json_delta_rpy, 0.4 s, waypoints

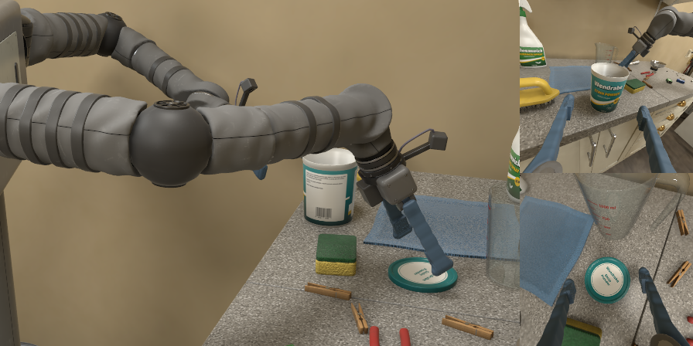R 755 -176 55, 46 8 -88, 18 -98 0, 124. L 581 161 85, 60 -74 -29, -78 -63 0, 124. Camera 400 -1272 575, 8 94 -33, 100 -9 1

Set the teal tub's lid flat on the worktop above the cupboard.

{"right": {"position": {"x": -25.3, "y": -3.9, "z": 63.3}, "rotation": {"roll": 0.0, "pitch": 0.3, "yaw": 0.1}}, "left": {"position": {"x": 0.0, "y": 0.1, "z": 0.1}}}
